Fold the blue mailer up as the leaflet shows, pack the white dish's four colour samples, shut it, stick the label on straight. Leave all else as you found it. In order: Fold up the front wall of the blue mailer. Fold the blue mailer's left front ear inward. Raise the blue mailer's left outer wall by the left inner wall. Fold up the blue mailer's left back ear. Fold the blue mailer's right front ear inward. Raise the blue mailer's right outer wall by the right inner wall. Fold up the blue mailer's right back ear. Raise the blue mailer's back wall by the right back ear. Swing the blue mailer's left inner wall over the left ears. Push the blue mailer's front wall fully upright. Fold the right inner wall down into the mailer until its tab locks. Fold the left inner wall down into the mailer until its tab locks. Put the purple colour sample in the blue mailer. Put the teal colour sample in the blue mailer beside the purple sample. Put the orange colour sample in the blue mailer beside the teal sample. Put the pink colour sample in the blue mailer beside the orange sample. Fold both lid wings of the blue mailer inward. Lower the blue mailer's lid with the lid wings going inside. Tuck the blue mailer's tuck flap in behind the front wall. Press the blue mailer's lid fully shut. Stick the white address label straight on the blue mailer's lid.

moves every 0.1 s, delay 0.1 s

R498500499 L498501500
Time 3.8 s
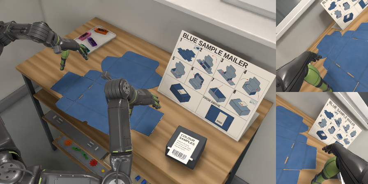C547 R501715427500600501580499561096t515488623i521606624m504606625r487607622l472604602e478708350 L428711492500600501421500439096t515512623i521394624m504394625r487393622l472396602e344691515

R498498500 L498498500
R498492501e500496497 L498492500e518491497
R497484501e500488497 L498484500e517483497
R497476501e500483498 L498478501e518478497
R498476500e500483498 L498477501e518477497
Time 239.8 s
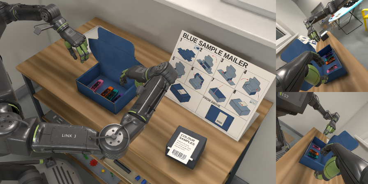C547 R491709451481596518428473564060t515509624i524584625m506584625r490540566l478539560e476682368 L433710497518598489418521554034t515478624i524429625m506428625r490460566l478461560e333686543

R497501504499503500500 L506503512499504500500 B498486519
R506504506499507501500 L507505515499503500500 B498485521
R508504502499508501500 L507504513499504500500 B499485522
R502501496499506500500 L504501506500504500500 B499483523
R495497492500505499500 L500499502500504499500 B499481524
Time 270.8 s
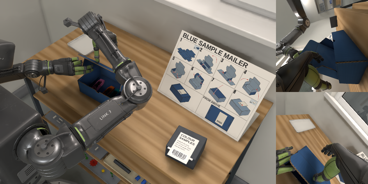C547 R462691484497600493535508593080t515500625i521595626m504595625r488595621l473592608e492668406 L439718492574529562432537563079t515502624i524408626m506408625r490459562l478461556e310725472

Lr500500502l501500502
Lr500500502
Rt500499500 Lr500500502l500500501
Lr500500502l500500501
L498502500
Rt500499501 L498502499
L499503499
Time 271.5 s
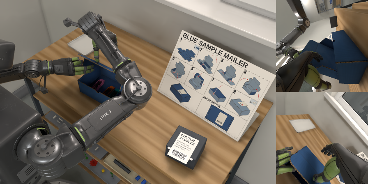C547 R462691484497600493535508593080t515499624i521595626m504595625r488595621l473592608e492668406 L439718492574529562432538563080t515501625i524406625m506405625r490460566l479461560e310725472

L499503499
hold
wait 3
Rt500500499
L496501501
hold
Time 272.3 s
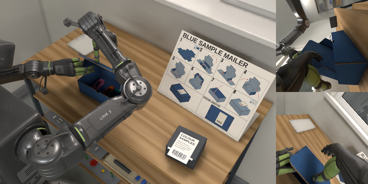C547 R462691484497600493535508593080t515499624i521595626m504595625r488595621l473593608e492668406 L440719492574529562432538563080t515501625i524406625m506405625r490460566l479461560e311726472

hold
Rt500499500
hold
L496501498
L488502489
L480504480
Rt499500500 L476505475
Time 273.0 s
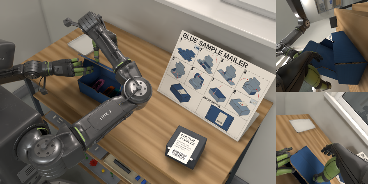C547 R463691484497600493535508593080t515499624i521595626m504595625r488595621l473593608e492668406 L438719490574528561433538564080t515501625i524406625m506405625r490460566l479461560e309726471

L475505477499499500500
L471502495497500502500
L469498514494502504500
L472496522491503508500
L479496520490504510500
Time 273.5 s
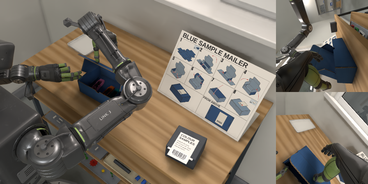C547 R462691483497600493535508593080t514500624i521595626m504595625r488595621l473593608e492668406 L425719484574533559433538563080t515501625i524406625m506405625r490460566l479461560e295717466

Rt501499501 L486497513492503508500e507454529
L487498512494501506500e510471518
L487499511495500506500
L488500512496500506500
L488500511495502506500e510498510
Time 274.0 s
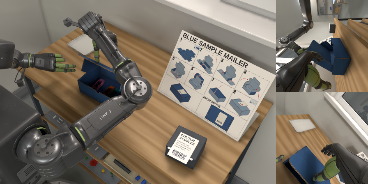C547 R462691484497600493535508593080t515499625i521595626m504595625r488595621l473593608e492668406 L418718492569551551429537560080t515501625i524406625m506405625r490460566l479461560e291688476

Rt500500499 L487498515491505507500e510502510
L486495520488506508500
L485496522487506509500
L487495521488505510500
L491497513492503507500
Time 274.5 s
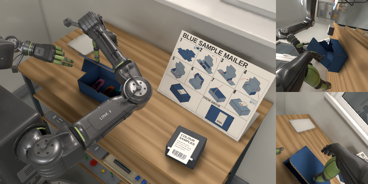C547 R462691484497600493535508593080t515500624i521595626m504595625r488595621l473593608e492668406 L414716499563568537427535559080t515501625i524406625m506405625r490460566l479461560e291685477

Rt501499500 L494500505
hold
hold
hold
Rt500499500
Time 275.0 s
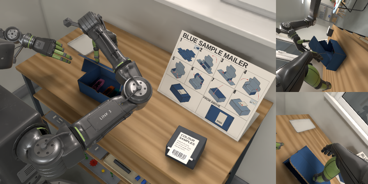C547 R462691484497600493535508594080t515499624i521595626m504595625r488595621l473593608e492668405 L413715502559575530427535558080t515501625i524406625m506405625r490460566l479461560e293686479

L497503500
hold
hold
hold
L508497517498500504500
L519493535496501509500
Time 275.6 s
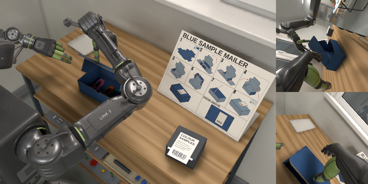C547 R462691484497600493535508593080t515499624i521595626m504595625r488595621l473593608e492668405 L413715503559575530426534558080t515501625i524406625m506405625r490460566l479461560e293686479

L527492542495501511500
L531493538495501511500
L536494529496501511500e576496532
L540496521496500512500
L544498511497500512500
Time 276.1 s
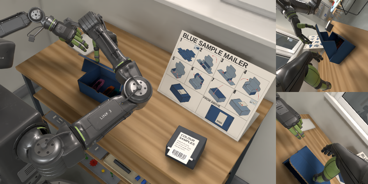C547 R463691484497600493535508593080t515499624i521595626m504595625r488595621l473593608e492668406 L430712522543588521421525557080t515501625i524406625m506405625r490460566l479461560e320690494

R497502498 L546502500497500511500
R493508494 L545505491497500508500
R490515489 L544509485498500504500
R488519486 L541514482500500501500
R487520485500501500500 L539518481e555503493
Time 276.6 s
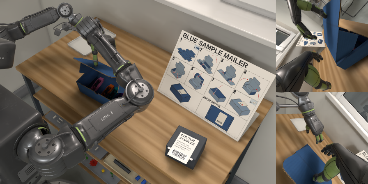C547 R461695481498600493535508593080t515499624i521595626m504595625r488595621l473593608e493670405 L455715520529594515419516556080t515501625i524406625m506405625r490460566l479461560e350686498

R488520486 L535524480e550505491
R489521488 L529528480
R489522489t500501500 L518537484
R490524489 L506540489
R491524490 L499527494
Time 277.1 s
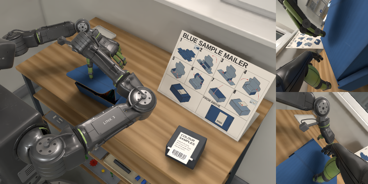C547 R455707473497600493536508593081t515498624i521595626m504595625r488595621l473593608e496678402 L471732510529595516418515556080t515501625i524406625m506405625r490460566l479461560e364693495

R492523492
R494514495
Rt501502501
hold
hold
Rm500499500
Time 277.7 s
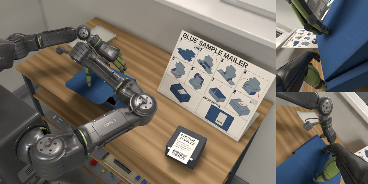C547 R454713471497600493536508593081t514499625i521595626m504595625r488595621l473593608e496682401 L471734510529594516419516556080t515501625i524406625m506405625r490460566l479461560e364694495

Rt501503500i500499500
Rt501508501i500496501m500497500
Rt501513501i500493501m500496500 L498500499
Rt501498500i500501500m500501500
Rt501493499
Rt501490498
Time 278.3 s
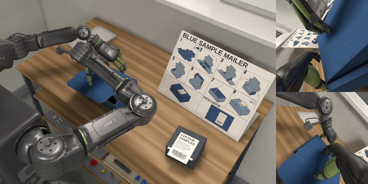C547 R454713471497600493536508593069t514507626i521590626m504592625r488595621l473593608e496682401 L471734510529594516419516556080t515501625i524406625m506405625r490460566l479461560e364694495

Rt500493498
hold
hold
R499506501
R499511502t500500501
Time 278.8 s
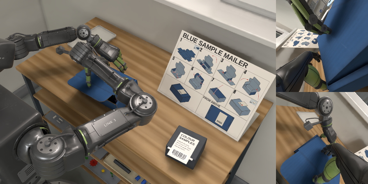C547 R454713471497600493536508593083t515496623i521594626m504594625r488595621l473594607e496682401 L471734510529594516419516556080t515501625i524406625m506405625r490460566l479461560e364694495

R499514502t500502501
R499513502t500503501
R500513502
R499513501t500503500
R499513501
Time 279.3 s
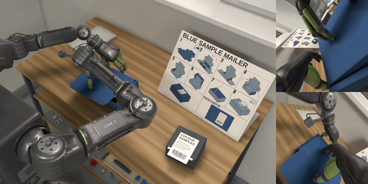C547 R455720473497600493536508593081t515498624i521594626m504595625r488595621l473594607e496686400 L471734510529594516419516556080t515501625i524406625m506405625r490460566l479461560e364694495

R499512502m500499500
R499508501
R498504500
hold
hold
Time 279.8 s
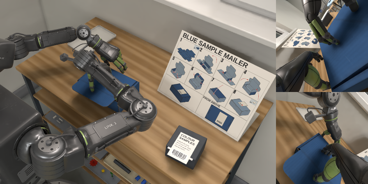C547 R455723473498600493536507593079t515500624i521594626m504594625r488595621l473594607e496688400 L471734510529594516419516556080t515501625i524406625m506405625r490460566l479461560e364694495

R497501499t500494500i500506499m500505500r500505500l499506497
R497501498t500488499i500514498m500513501r500508500l500508496
R497501497i500512498m500515500r500508500
R497502497i500505499m500514500r500507500l499507497
R497502497i500499500m500509499l499506497 L496500497
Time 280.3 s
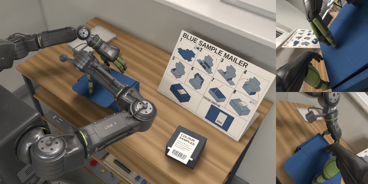C547 R455724472498600493536507593096t515488623i521607624m504607625r487603622l473600605e496688400 L471734510529594516419516556080t515501625i524406625m506405625r490460566l479461560e364694495

R497501497l499504498 L495500495
R497501497m500502499 L494501495
R497501497m500499500 L494501495
R497501497m500497500 L494500494
R496502497501500499500m500496501 L495500494
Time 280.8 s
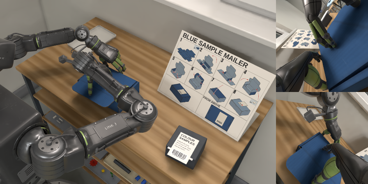C547 R454724471498600493536507593096t515488623i521606624m504613624r487607622l472605602e497688399 L469734507529594516419516556080t515501625i524406625m506405625r490460566l479461560e361694495

R495504498505499498500m500495501 L496501496
R494507498510499497500m500495501
R494508498512499496500m500495501e511510481 L497500499
R496508498513500495500t501501500m500498500 Li501499500
R497506499513500495500
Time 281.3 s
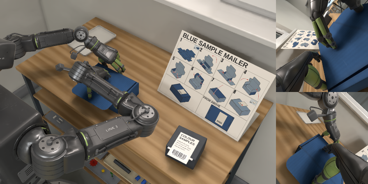C547 R453726471503600508535492593096t514487622i521606624m504606625r487607622l472605602e498691397 L469734506529594516418516556080t515501625i523406625m506405625r490460566l479461560e361695495

R498507500513500495500t502502501
R499508501513500496500t502504502
R500507501512500496500t503506502
R499506501508500497500t502510503 Li500501500
Rt502510503
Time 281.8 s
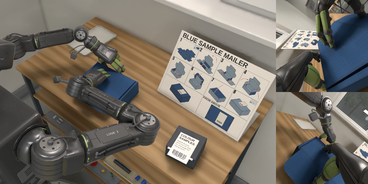C547 R454728471511595529533469589096t515483621i521606624m504606625r487607622l472605602e499697392 L468734506529594516419516556080t515501625i524405625m506405625r490460566l479461560e361695495

Rt502510503
Rt502510503 L498501499500500500500
hold
Rt502511503
hold
Rt502512503
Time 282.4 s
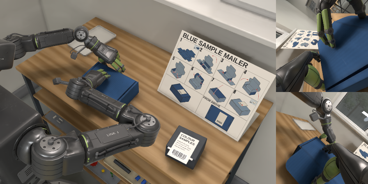C547 R454728471511595530533468589096t515486622i521606624m504606625r487607622l472605602e499697392 L469734507529594516418516556080t515501625i523406625m506405625r490460566l479461560e361695495

L497500498
Rt502510503
Rt502509502 Lt501500500i501499500
Rt502508502
Rt501507501 Lt502500500
Rt501505501 Li502500500
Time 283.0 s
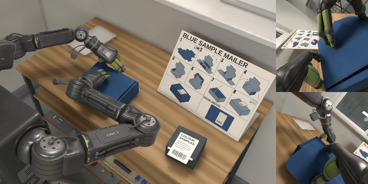C547 R454728471511595530533468589096t515487622i521606624m504606625r487607622l472605602e499697392 L468734507529594516418516556080t514501624i523406625m506405625r490460566l479461560e361695495

hold
hold
Lt502501500
hold
hold
Rt500505501
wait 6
Rt500505501
hold
hold
hold
Lt501500499i501499500
hold
hold
hold
Rt499505501 Lt501501500
Lt501501501i501500500
hold
hold
hold
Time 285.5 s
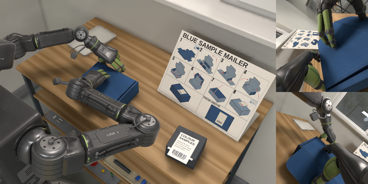C547 R453729471511595530533468589096t515487622i521606624m504606625r487607622l472605602e499698392 L468734507529594516418516556081t515501625i524406625m506405625r490460566l479461560e361695495

hold
Rt500505501
Lt501499500
hold
hold
Lt502499500
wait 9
Lt501500501
hold
hold
Lt502500500
R500501502 Lt501496500i500502500m500502500l500500499
Lt501489501i500506501m500506500r500500497l501500497
Lt501485501i500508501m500508500
Lt501490500i500505500m500504499r500500497l501499497
Lt500499500i501501500m500499500r500500497l501500497
